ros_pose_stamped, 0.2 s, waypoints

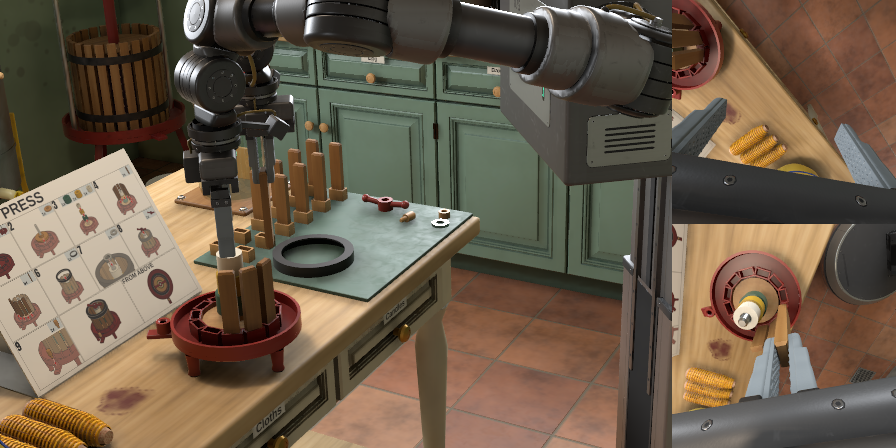R 530 -102 313, 0 0 -100, -99 10 0, 11. L 594 151 331, 0 0 -100, 0 100 0, 110. Base. Camera 573 1552 916, -8 -92 -39, -99 12 -6
right_pose: {position: {x: 0.5302, y: -0.1020, z: 0.3128}, orientation: {x: 0.669, y: -0.743, z: -0.001, w: 0.002}}
right_gripper: {position: 0.0109}
left_pose: {position: {x: 0.5943, y: 0.1513, z: 0.3307}, orientation: {x: 0.000, y: -1.000, z: 0.000, w: 0.000}}
left_gripper: {position: 0.1100}
base: {forward: 0.0000, left: 0.0000, turn_left: 0.000}

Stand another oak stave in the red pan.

right_pose: {position: {x: 0.5304, y: -0.1019, z: 0.2936}, orientation: {x: 0.669, y: -0.743, z: 0.002, w: -0.001}}
right_gripper: {position: 0.0000}
left_pose: {position: {x: 0.5942, y: 0.1517, z: 0.3308}, orientation: {x: 0.000, y: -1.000, z: 0.000, w: 0.000}}
